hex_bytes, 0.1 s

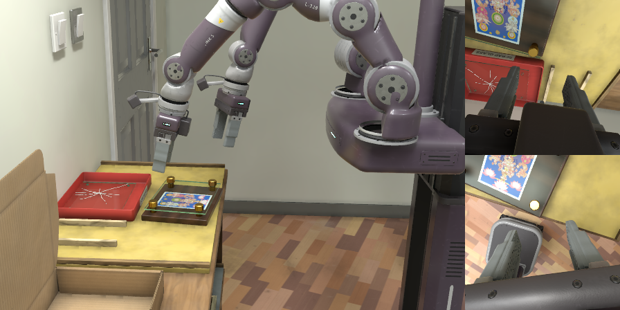R -18 446 1466, -21 98 -4, -44 -5 90, 60. L -157 446 1274, -21 98 5, -8 3 -100, 60. Base. Camera 613, 0 32 95, 100 -1 0

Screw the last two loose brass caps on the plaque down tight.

7F88097EF80380B8015C48068087F28027E88025D1800800800
